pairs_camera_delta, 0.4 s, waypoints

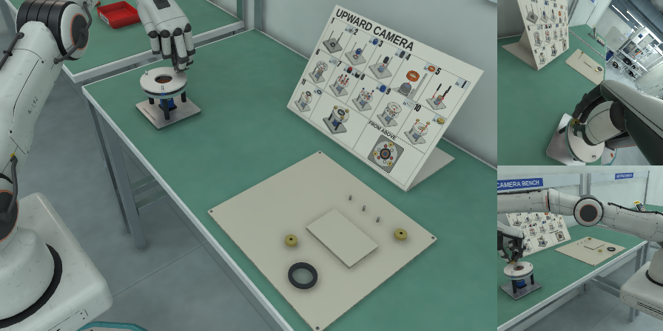R -188 -279 1170, 1 73 68, 57 56 -60, 9, tips 20 52 176, 33 82 177, 8 82 177, -14 60 82, -30 59 74. Camera 720, 0 -73 -68

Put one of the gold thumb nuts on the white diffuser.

position x=+0 y=+1 z=+1 rotation rx=-0.7 ry=-12.6 rz=-10.8 grip=+22 thumb thumb_x=+2 thumb_y=-12 thumb_z=+1 index index_x=+0 index_y=+9 index_z=+1 middle middle_x=+1 middle_y=+9 middle_z=+1 ring ring_x=+0 ring_y=-3 ring_z=+9 little little_x=+1 little_y=-2 little_z=+10
